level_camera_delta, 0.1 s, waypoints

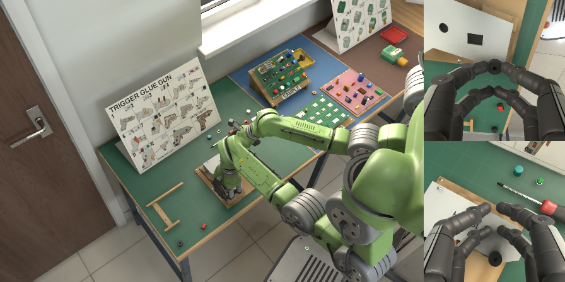R 64 1190 832, -49 85 21, 39 -1 92, 6, tips 18 -11 147, 18 10 146, -18 11 147, -18 -11 147. L 43 1197 633, -5 100 -6, 70 -1 -71, 14, tips 18 15 146, 18 -15 147, -18 -7 143, -18 6 143. Base. Camera 2009, 0 81 58, 100 0 0

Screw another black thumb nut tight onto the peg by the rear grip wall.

R501506500499500498499t500500500i500500500m500501500r500494502 L495500512501587499488t500491496i500514494m500504498r500496498 B500500500
